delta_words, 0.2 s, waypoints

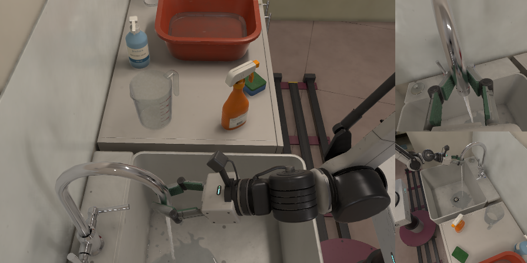R -70 639 334, -92 37 15, 17 0 99, 18. Camera 1734, 0 79 62, 100 0 0

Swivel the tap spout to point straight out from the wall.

R right 2 down 1 near 1 tipright 1 open 26
